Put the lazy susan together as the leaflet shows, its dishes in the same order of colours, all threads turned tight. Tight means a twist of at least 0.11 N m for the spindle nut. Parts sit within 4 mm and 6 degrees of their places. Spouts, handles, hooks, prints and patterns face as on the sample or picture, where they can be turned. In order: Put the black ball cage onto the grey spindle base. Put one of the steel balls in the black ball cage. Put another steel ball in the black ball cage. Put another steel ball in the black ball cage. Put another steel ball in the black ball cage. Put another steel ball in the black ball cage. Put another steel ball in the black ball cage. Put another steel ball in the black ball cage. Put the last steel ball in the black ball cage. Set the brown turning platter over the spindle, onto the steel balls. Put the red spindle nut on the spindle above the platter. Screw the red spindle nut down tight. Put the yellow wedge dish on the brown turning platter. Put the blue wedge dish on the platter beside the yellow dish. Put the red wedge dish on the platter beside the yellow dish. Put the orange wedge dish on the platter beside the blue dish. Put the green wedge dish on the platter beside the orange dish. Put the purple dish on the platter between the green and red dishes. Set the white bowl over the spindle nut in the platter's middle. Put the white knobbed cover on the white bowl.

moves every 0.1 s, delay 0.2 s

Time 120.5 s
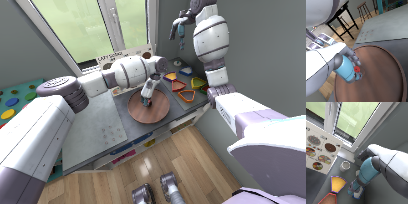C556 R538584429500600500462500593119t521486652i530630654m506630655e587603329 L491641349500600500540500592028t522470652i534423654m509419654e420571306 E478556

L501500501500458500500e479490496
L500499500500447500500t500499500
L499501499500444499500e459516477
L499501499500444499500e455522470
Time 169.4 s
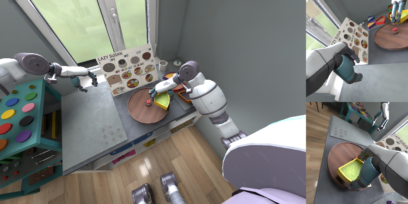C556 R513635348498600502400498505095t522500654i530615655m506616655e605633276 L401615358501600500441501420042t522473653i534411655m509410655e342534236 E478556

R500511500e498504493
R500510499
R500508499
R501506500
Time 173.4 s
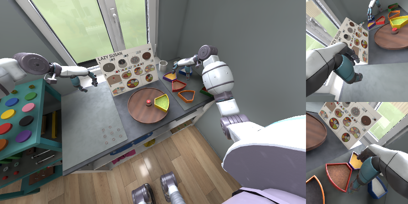C556 R556640413499600500422499563113t521491653i530625655m506624655e605623297 L401615357501600500441501419042t522473653i534411655m509410655e342534236 E478556

R530508547501512500500e491486525
R530509546501514499500e491485524
R525509538501516499500
R518508528501516499500
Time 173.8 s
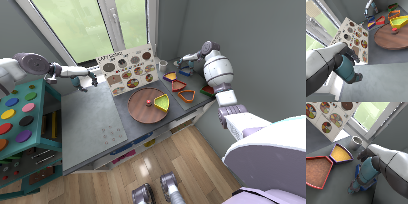C556 R569643433499600499433500574113t521491653i530624655m506624655e601616308 L402615357501600500441501420042t522473653i534411655m509410655e342534236 E478556

R510506516501513499500
R504503507501508499500
R501502502501504499500
R500502500501502499500
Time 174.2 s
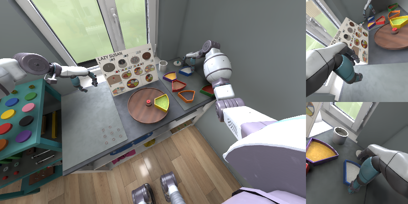C556 R577646445499600499450500587113t521491653i530624655m506624655e598613314 L401615357501600500441501420042t522473653i534411655m509410655e342534236 E478556

hold
hold
hold
hold
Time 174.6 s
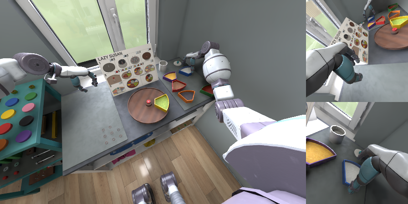C556 R577647445500600500454500589113t521491653i530624655m506624655e598614314 L401615358501600500441501420042t522473653i534411655m509410655e342534236 E478556

hold
R501504500
R501510499
R501516499
R501518500i500499500m500499500
R500515500t500504500i500495500m500495500
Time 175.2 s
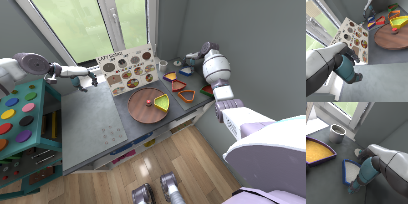C556 R577649445500600500454500589113t521491653i530624655m506624655e598614313 L401615358501600500441501420042t522473653i534411655m509410655e342534236 E478556

R500510500
R500505500i500496500m500495500
Rt500503500i500496500m500495500
Rt500504500i500496500m500495500
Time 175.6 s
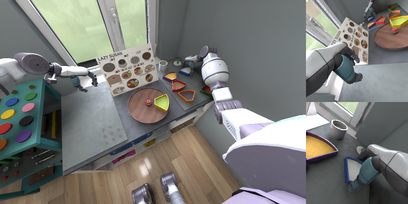C556 R577655445500600500454500589105t522495654i530620655m506621655e597615312 L401615357501600500441501420042t522473653i534411655m509410655e342534236 E478556

Ri500496500m500495500
Rt500501500i500496500m500495500
Rt500503500i500499500m500499500
Rt500512502i500494501m500497500
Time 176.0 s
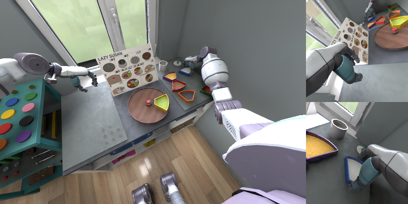C556 R577655445500600500454500589097t522497653i530615655m506615655e597615312 L401615357501600500441501420042t522473653i534411655m509410655e342534236 E478556

Rt500521502i500490501m500495500
Rt500523502i500487501m500494500
Rt500521501m500493500
R500499500
R500493500500501500500
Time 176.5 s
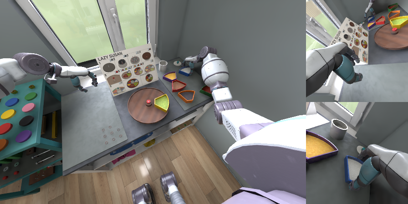C556 R577655445500600500454500589094t521500654i530615655m506615655e597615312 L401615358501600500441501420042t522473653i534411655m509410655e342534236 E478556

R499485499500503500500
R493471496500507500500
R484462491500512500500
R470463484501515500500
R459473477500516500500e482520486
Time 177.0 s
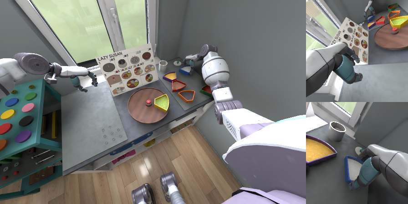C556 R576650444500600500458500591094t521501654i530615655m506615655e597615312 L401615357501600500441501420042t522473653i534411655m509410655e342534236 E478556

R453485472500516500500e475524484
R451491470500516500500
R452495466500516500500
R454494463499515500500
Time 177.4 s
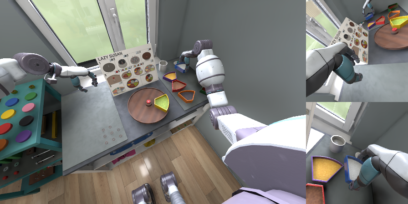C556 R562638436499600501479499598094t521501654i530615655m506615655e591623307 L401615357501600500441501420042t522473653i534411655m509410655e342534236 E478556

R456495460499514500500
R457495459499514500500
R459496457499513500500
R460495456499512499500
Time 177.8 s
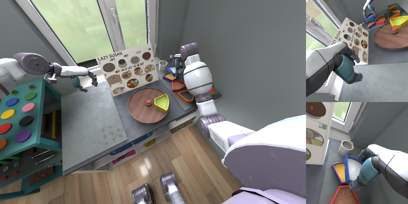C556 R543635421499600501501499600094t521501654i530615655m506615655e580632299 L401615357501600500441501420042t522473653i534411655m509410655e342534236 E478556

R461495455499511499500
R462495454499510500500
R463496453499509500500
R464496453499509500500t502520501i499486501e490507487
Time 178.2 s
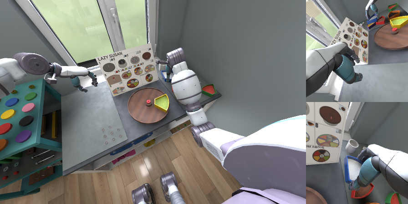C556 R527633403499600501520499598094t521501654i530615655m506615655e569639290 L401615357501600500441501420042t522473653i534411655m509410655e342534236 E478556

R464497453499510499500e493505491
R466499455499511499500e483506488
R468501460499512500500e471507485
R473502468499513500500e472505487
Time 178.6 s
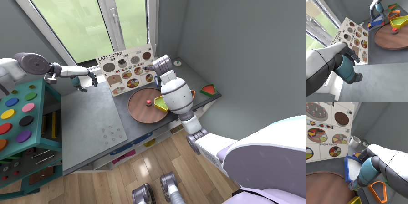C556 R512632384499600502534499594094t522501654i530615655m506615655e563643283 L401615357501600500441501419042t522473653i534411655m509410655e342534236 E478556

R483503479498511500500
R492503490498507499500
R498503497499503499500
R499502500499502500500
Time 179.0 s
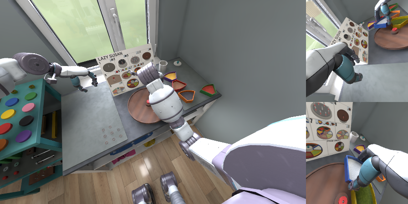C556 R502632370499600502550499587094t522500654i530615655m506615655e553645277 L402615358501600500441501420042t522473653i534411655m509410655e343534236 E478556

Rt499520500m500492499
R499499500500500500500
hold
hold
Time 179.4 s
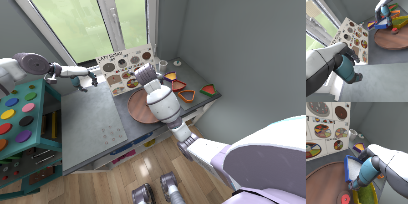C556 R501633369499600500553500585094t522501654i530615655m506615655e550645277 L401615357501600500441501420042t522473653i534411655m509410655e342534236 E478556

hold
R502501500
R503503500
R503508500
R501511500
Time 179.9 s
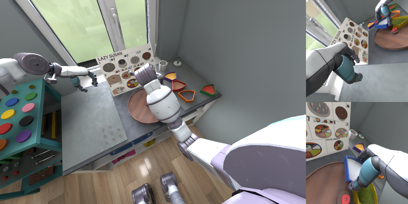C556 R501634369499600501553500585094t521500654i530614655m506614655e551645276 L401615357501600500441501420042t522473653i534411655m509410655e342534236 E478556

R500513499
R499512498
R500511497
R501510498
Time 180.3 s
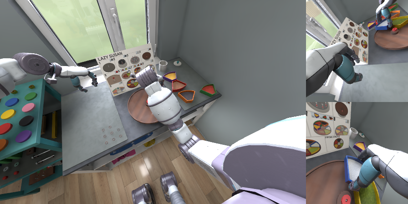C556 R502638369499600501553500585094t521500654i530614655m506614655e552646274 L401615357501600500441501420042t522473653i534411655m509410655e342534236 E478556

R502508499
R502507500
R501505500
R501504500
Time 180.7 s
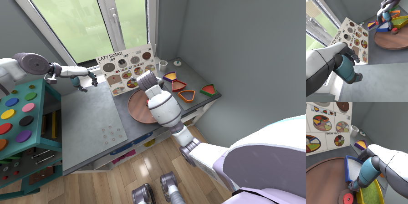C556 R502643369499600501553500585094t521500654i530614655m506614655e553647270 L401615357501600500441501420042t522473653i534411655m509410655e342534236 E478556

R500502500
hold
hold
hold
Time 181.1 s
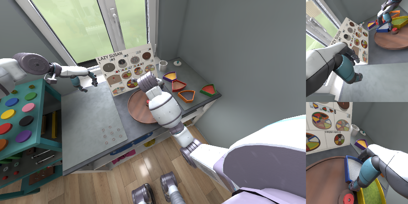C556 R503645369499600501553500585094t521500654i530614655m506614655e554648269 L401615357501600500441501420042t522473653i534411655m509410655e342534236 E478556

R500501500
hold
R501502500
hold
